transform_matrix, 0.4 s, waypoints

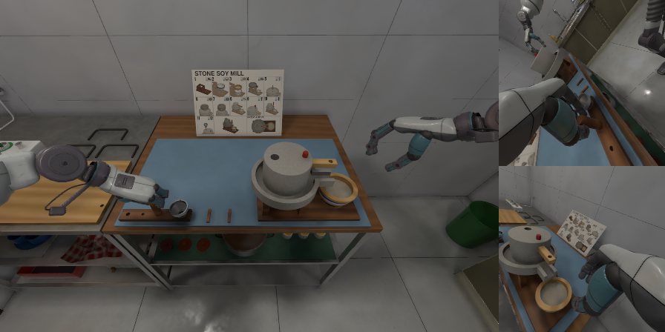R 633 -382 224, 0 29 -96, 87 48 14, 44, tips 21 26 153, 29 91 155, 6 90 154. L 570 300 93, 32 -1 -95, 3 100 0, 12, tips 21 -38 153, 30 -76 155, 6 -65 153. Base. Head 0 46. Camera 201 0 633, 70 0 -72, 0 -100 0
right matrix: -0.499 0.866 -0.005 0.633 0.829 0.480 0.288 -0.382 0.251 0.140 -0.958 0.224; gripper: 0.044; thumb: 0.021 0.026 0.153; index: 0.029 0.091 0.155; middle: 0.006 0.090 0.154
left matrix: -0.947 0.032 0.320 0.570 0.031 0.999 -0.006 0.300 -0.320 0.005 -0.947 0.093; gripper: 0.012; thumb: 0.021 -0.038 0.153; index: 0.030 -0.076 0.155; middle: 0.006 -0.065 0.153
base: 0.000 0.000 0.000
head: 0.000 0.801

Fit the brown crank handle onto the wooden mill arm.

right thumb: 0.021 0.025 0.153
left matrix: -0.947 0.040 0.320 0.571 0.039 0.999 -0.008 0.294 -0.320 0.005 -0.947 0.129; gripper: 0.000; thumb: 0.022 -0.047 0.150; index: 0.029 -0.068 0.152
